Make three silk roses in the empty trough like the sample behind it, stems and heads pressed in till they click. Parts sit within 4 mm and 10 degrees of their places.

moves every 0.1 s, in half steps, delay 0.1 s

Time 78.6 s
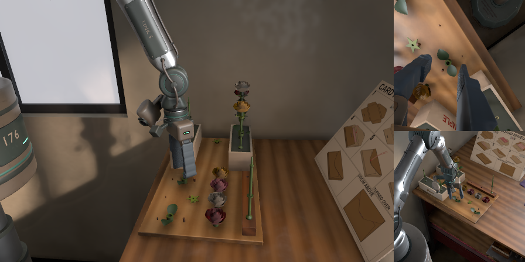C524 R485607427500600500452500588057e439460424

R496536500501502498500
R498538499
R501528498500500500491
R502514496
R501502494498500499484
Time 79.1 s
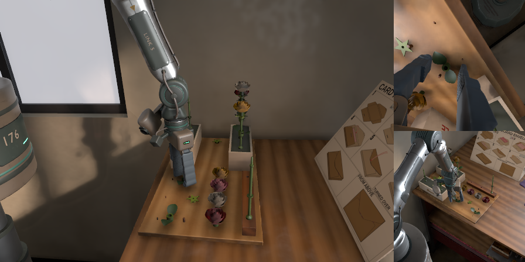C524 R485615427500600500453500588057e441466424

R505496491
R505496491501500498494
R505498491
R506498492500500500494
R507498492
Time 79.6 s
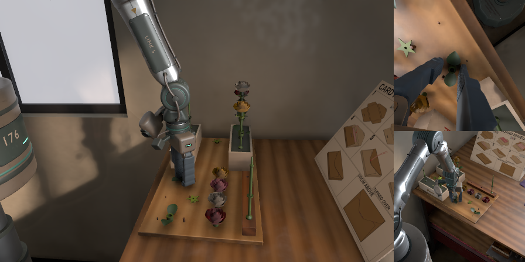C524 R486616425501600500452500588035e441467422

R505496491500500500497
R504496493
R504496493500500500504
R501498498
R496498503
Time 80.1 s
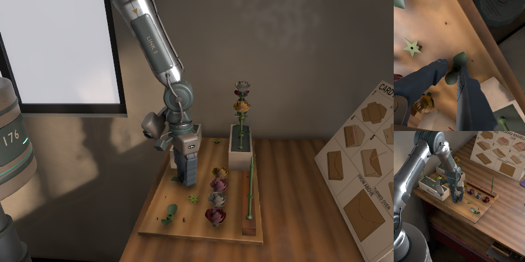C524 R488616423500600500452500588026e442468421

R495498504
hold
hold
hold
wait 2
R497498501500502500497
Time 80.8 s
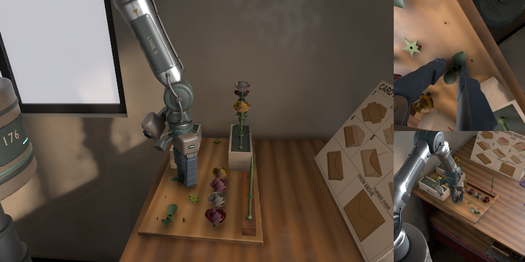C524 R488616424500600500452500588030e442468421

R496498500500506500500
R496496498500508500500
R496496498501510498500
R496496498501510498500
R496498500500510500500
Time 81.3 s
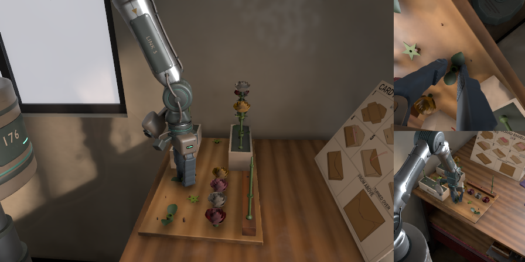C524 R487616423501600500458500591027e442467421

R496498498500510500500
R496498498500508500500
R497498497500506500500
R497500497500506500500
hold
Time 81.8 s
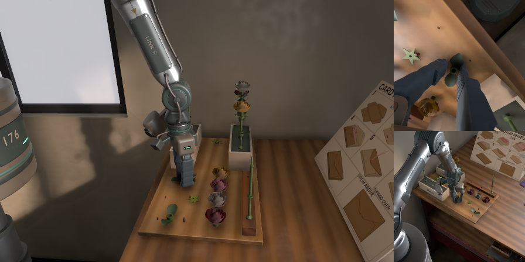C524 R487616423501600500465500594027e442467421

hold
R498498499500500500488
hold
hold
hold
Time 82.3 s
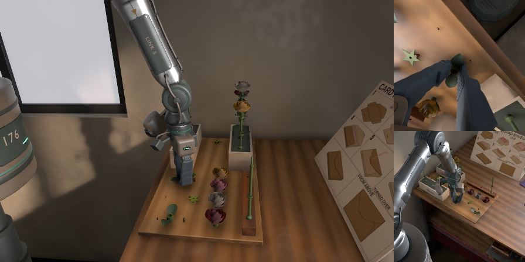C524 R487616423501600500466500594018e442467421

hold
hold
R498484499
R498466499
R497440501500496500500
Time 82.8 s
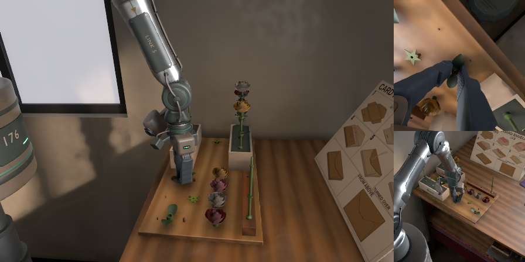C524 R487614423501600500466500594016e441467421

R497420503500490500500
R498404510501486503500
R498398516501484503500
R499396523501482503500
R499400530503480504500
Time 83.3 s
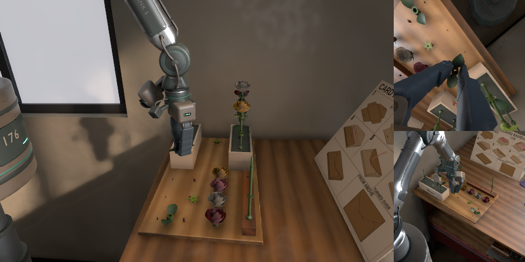C524 R487591425500600501456500590016e434450421

R498406542502478505500
R500412551502476504500
R503420564502476504500
R502430574502476504500
R501444585500476503500
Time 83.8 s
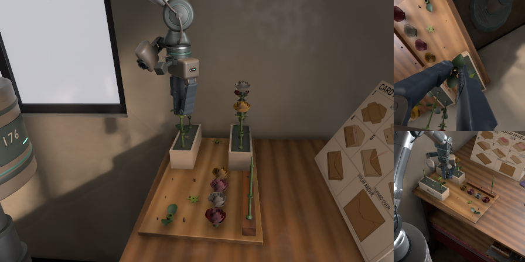C524 R487567439497600502438496579016e424436427

R500456591502476504500
R501470596501478504500
R502482598503478503500
R503498602502480503500
R504510600501482502500
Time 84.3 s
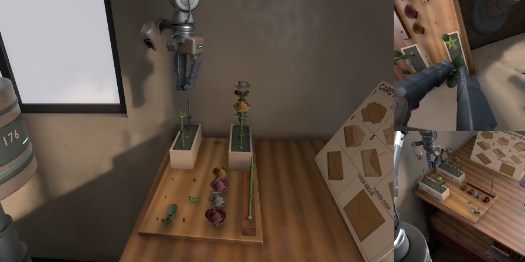C524 R488559465493600501423494563016e421435439

R501526589501484502500
R500534572501488502500
R501536540
R500532513502498499500
R498518496
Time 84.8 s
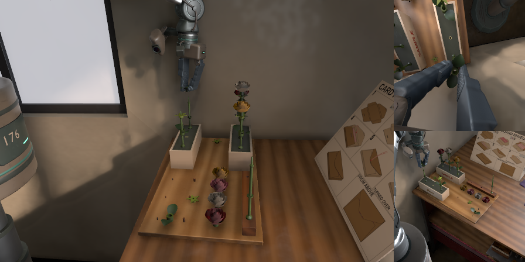C524 R489567484491600500417493555016e424446452

hold
hold
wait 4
R498496496
hold
hold
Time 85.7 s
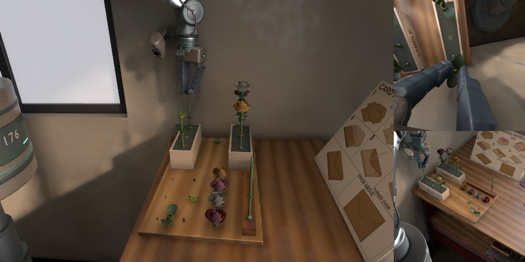C524 R489569484491600500417493555016e425448452

hold
R497504499509500496500
R497512499516500492500
R498514496514500493500
R498514496508500494500
R496516497505500496500
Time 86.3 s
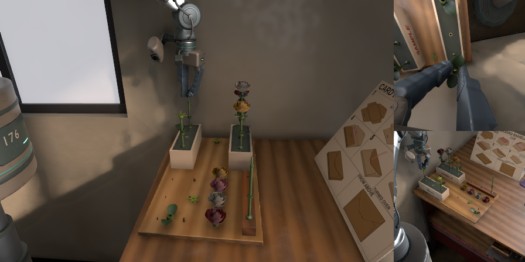C524 R489571484495600508416491554016e425446450

R494514496504500498500
R496512496504500498500
R497508495505500497500
R496506497509500496500
R497502499510500493500
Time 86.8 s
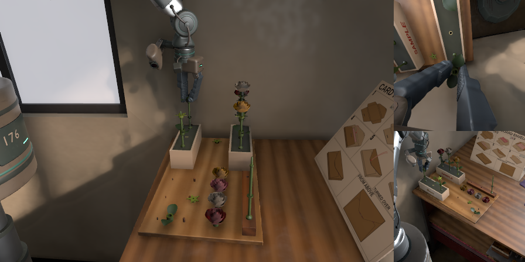C524 R489575483498599512416491553016e426447449

R497500499508500494500
R498500501507500496500
R498502501504500498500
R500502500500500500500
R499500498498500501500
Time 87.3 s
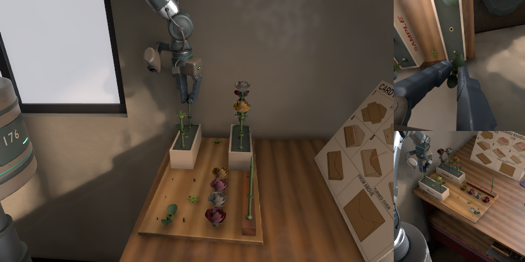C524 R489576484502598519415492553016e425445447

hold
hold
R499500498496500502500
R499502498493500504500
R498504496494500505497
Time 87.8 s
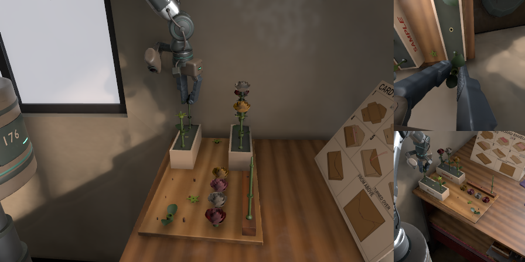C524 R489577484501599517416492553017e426446448

R498504496494500505500
R498504496491500504500
R496506497491500504500
R496506497492500506500
R496504497492500506500
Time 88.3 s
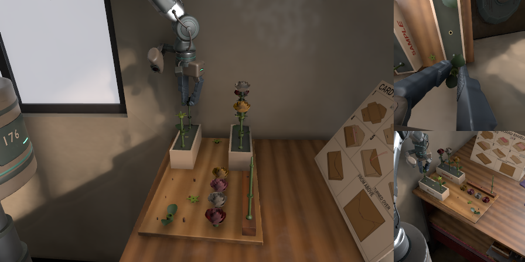C524 R489579484496599510416492554018e427450450

R496508497493500503500
R496514497495500503500
R498528496
R499540498
R499536498499500498500
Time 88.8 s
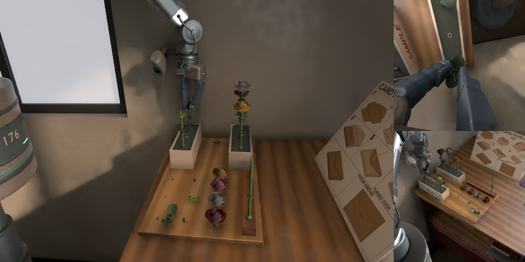C524 R489583484492600504416491554018e429456453

R497522499
hold
R496500497
hold
hold
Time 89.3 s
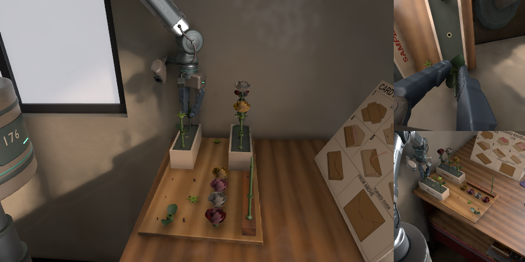C524 R489589484493600503416492554018e431459454

R499496498500500500512
hold
hold
hold
hold
hold
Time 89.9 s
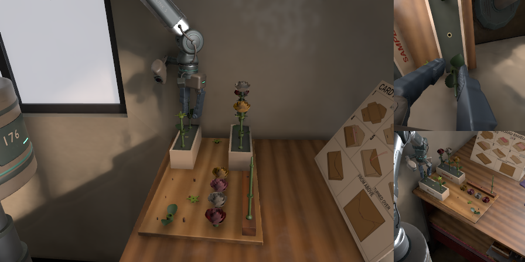C524 R489589484493600503416492554030e431459454

R494494501
R490490503
R492480502
R496470500
R496456497
R498444496
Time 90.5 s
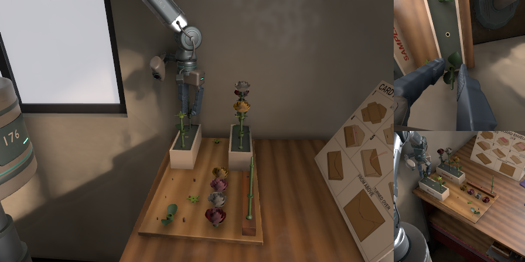C524 R488586485493600503416492554030e429456454

R499426498
R496418497500498500509
R498416496501484502500
R505424496499472503500
R519446494499464503500
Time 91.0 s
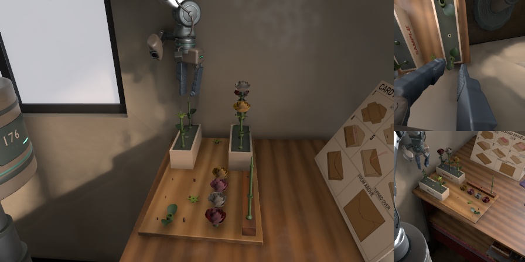C524 R488567484493600503414492550031e424445451

R529472492499462503500
R531506492499462502500
R529530493498462502500
R523542492498462500500
R520544494498462500500
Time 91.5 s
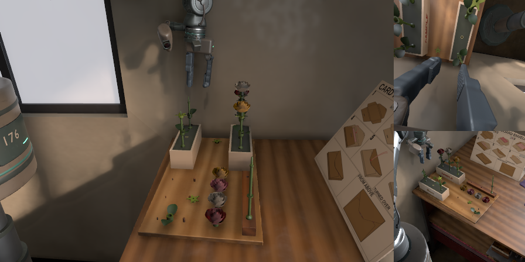C524 R495563483489599499402490518039e427450451

R518546493498462500500
R519550493498462500500
R522556493498464500500
R525564495498466499500
R528582494500478500500
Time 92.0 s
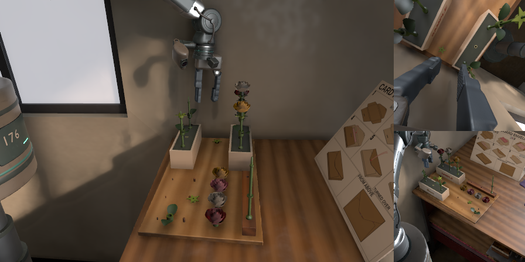C524 R502577481490599493402489483039e433465454

R529594494500490500500
R526596493
R522586493
R512566495
R502544496
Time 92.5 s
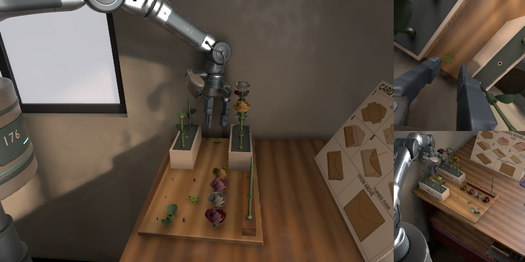C524 R510602481489599491405487472039e439492454

R499518497
hold
hold
R496496498
hold
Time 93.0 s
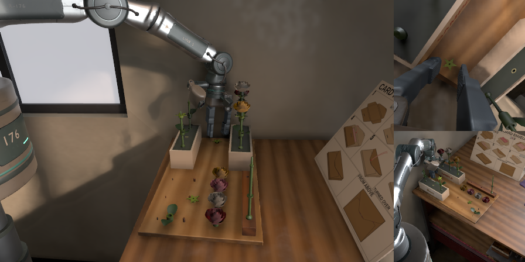C524 R510608480490599491405488472039e439498454

hold
hold
R495496497
hold
R496496498
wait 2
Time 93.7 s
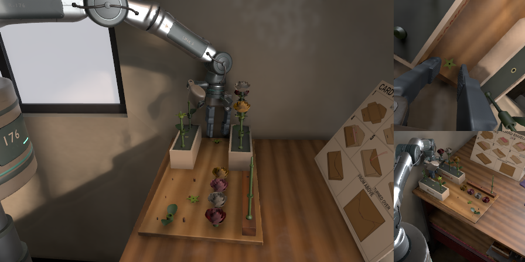C524 R510608480490599491405488472039e439498454

R496508498
R497520496
R497526496
R499522497
R498516499501500498500
